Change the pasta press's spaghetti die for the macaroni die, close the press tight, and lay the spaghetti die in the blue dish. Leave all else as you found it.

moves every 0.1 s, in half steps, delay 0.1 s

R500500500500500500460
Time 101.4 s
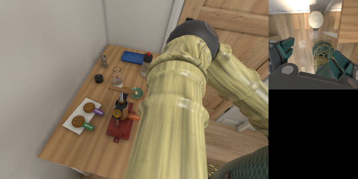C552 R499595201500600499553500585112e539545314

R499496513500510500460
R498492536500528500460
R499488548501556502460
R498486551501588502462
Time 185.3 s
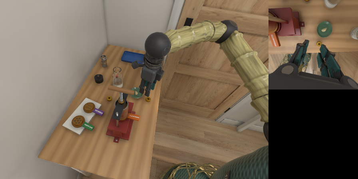C552 R525621342500600499552501586038e626582410

R457382455500482500500e433440466
R456382453500482500500e431440462
R450384450500482500500
R446392445500484500500
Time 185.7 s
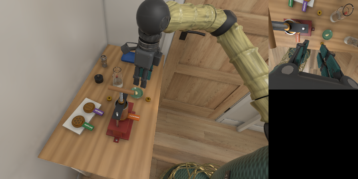C552 R516595333500600499540501592038e611569403

R441410438500484500500e441412438
R438436437500482500500e456398432
R443476442501484502500e457434445
R450514450501486502500
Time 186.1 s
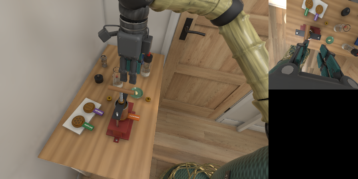C552 R503578320501600499528501596038e598551390

R469536472
R487534490
R499518498499498503500
hold
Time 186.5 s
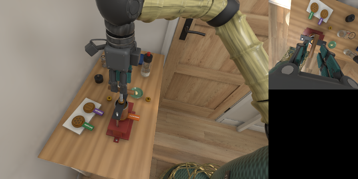C552 R497584314501600499523501597038e591549386

R499502498500500500500
hold
hold
R500512500
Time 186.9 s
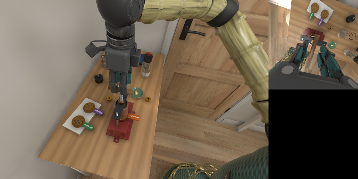C552 R497584314500600499522501597038e591550386

R498524501
R498532501
R498534501
R500528500503500501500
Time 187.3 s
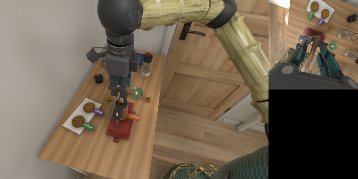C552 R497589314500600499522501597038e591552387

R499520498
R499510498500500500500
R500502500
hold
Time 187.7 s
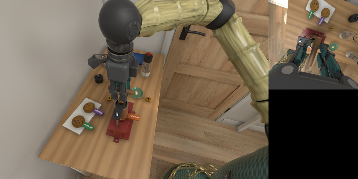C552 R497593314500600500522500597038e591553388

R502498499500500500487
hold
R499500498
hold
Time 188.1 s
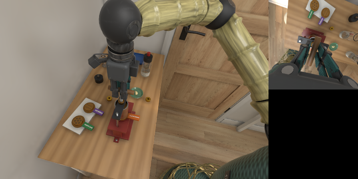C552 R497593314500600500522500597025e591553388

R500500500500500500475
R500500500
hold
hold
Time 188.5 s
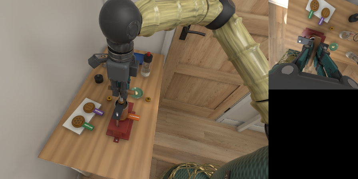C552 R497593314500600500522500597014e591554388

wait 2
R499482498
R499462498
R503448497
R509444490500502500500
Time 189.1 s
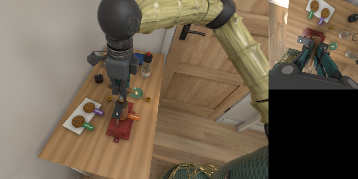C552 R497590315501600500522500597014e591552387

R523454473500510500500
R537472449501518502500
R544506431501522502500
R543542423500524500500
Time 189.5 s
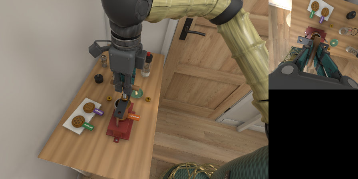C552 R500582311500600500527500596014e593546384

R532576428499526498500
R521596432499528498500e470516491
R513606440499526498500
R508612442500526500500
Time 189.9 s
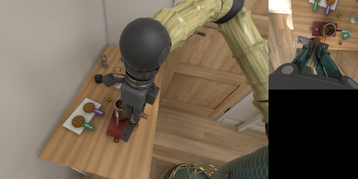C552 R509596293500600500547500588014e590546382

R505610450500524500500
R505604456500520500500
R503590471499512498500
R502568484499506498500
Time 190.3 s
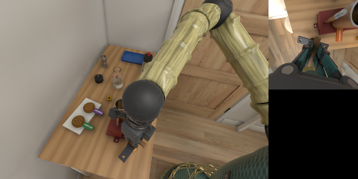C552 R511617283500600500561500579014e581550379

R502546495
R502526499
R500510500
hold
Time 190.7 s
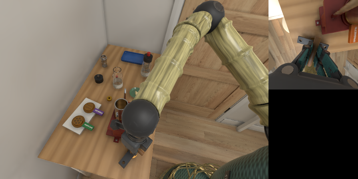C552 R511632280501600500564500577014e577555379

hold
R499504498500500500523
hold
hold
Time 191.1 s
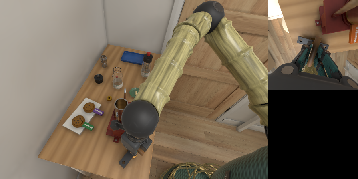C552 R511632280501600500564500577026e577555379

hold
hold
hold
R500478500500500500532
R501454502
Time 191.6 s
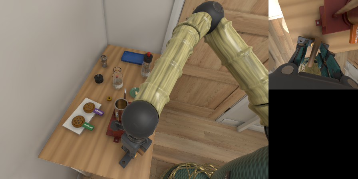C552 R511633280501600500564500577038e577555379

R497436508500504500500
R489426520500508500500
R478416540500518500500
R469410559500530500500
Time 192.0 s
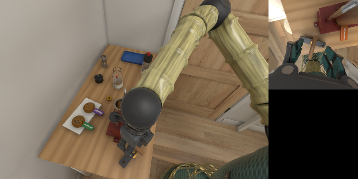C552 R510620282500600500567500575070e581549379

R462416575500540500500
R461430586500544500500e539482514
R467456595500538500500e535496520
R473484594501530502500e532506523
